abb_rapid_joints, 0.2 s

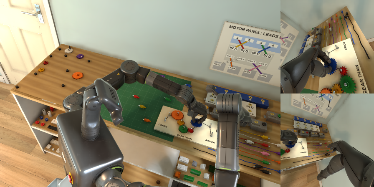R joints 122 42 -73 88 -101 97 -136, 565 -217 323, 0 0 -100, 100 0 0, 96, tips 15 -12 123, 21 106 124, 4 106 125, -13 107 122, -28 104 102. L joints 106 17 -98 76 75 -55 39, 636 -14 65, 0 0 -100, -88 47 0, 9, tips 15 -34 124, 23 -58 125, 6 -59 125, -10 -42 56, -22 -42 51. Torso joints 181. Base. Camera -47 -501 1058, 37 59 -72, 87 -49 4
T_ROB_R: MoveAbsJ [121.9,41.5,-72.7,87.9,-101.2,97.0,-135.9], vmax, fine, tool0;
T_ROB_R: g_MoveTo 96.0;
T_ROB_R: Set_thumb [14.9,-12.0,123.1];
T_ROB_R: Set_index [21.1,105.6,124.2];
T_ROB_R: Set_middle [3.9,106.3,125.3];
T_ROB_R: Set_ring [-12.6,106.7,121.6];
T_ROB_R: Set_little [-28.1,104.3,102.2];
T_ROB_L: MoveAbsJ [105.5,16.6,-97.7,76.3,74.7,-54.8,39.0], vmax, fine, tool0;
T_ROB_L: g_MoveTo 9.1;
T_ROB_L: Set_thumb [14.9,-34.5,124.0];
T_ROB_L: Set_index [23.3,-57.9,124.7];
T_ROB_L: Set_middle [6.4,-59.2,125.0];
T_ROB_L: Set_ring [-10.4,-42.2,56.3];
T_ROB_L: Set_little [-22.0,-42.0,50.8];
Set_torso [181.1];
Set_base [0.0,0.0,0.0];

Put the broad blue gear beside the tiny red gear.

T_ROB_L: MoveAbsJ [104.7,16.6,-97.9,76.3,73.8,-54.2,39.4], vmax, fine, tool0;
T_ROB_L: g_MoveTo 0.0;
T_ROB_L: Set_thumb [15.1,-41.3,122.1];
T_ROB_L: Set_index [22.7,-54.9,123.8];
T_ROB_L: Set_middle [6.1,-55.1,123.2];
T_ROB_L: Set_ring [-10.6,-42.4,56.2];
T_ROB_L: Set_little [-21.6,-41.9,50.7];
Set_base [0.0,-0.1,0.0];
